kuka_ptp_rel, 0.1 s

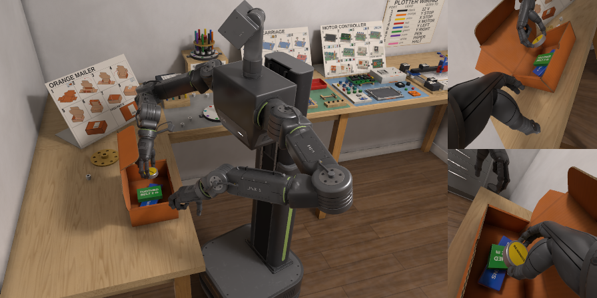R joints 57 46 -64 128 56 -67 32, 433 -50 960, 0 9 -100, 70 71 7, 46, tips 12 8 104, 20 66 106, 5 66 106, -9 36 47, -18 35 42. L joints 93 78 -108 137 66 -36 19, 404 177 957, 9 -10 -99, -66 74 -14, 68, tips 13 1 105, 20 -80 105, 5 -79 105, -9 -33 56, -18 -33 50. Torso joints 720. Base. Camera 743 947 1769, -43 -70 -57, -85 52 1

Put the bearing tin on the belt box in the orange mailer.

R: PTP_REL {A1 0.04, A2 -0.04, A3 0.10, A4 0.03, A5 0.07, A6 -0.12, A7 0.01}
R: GRIP(31.2)
L: PTP_REL {A1 0.01, A2 -0.01, A3 0.02, A4 0.08, A5 -0.10, A6 -0.05, A7 0.12}
L: GRIP(68.7)
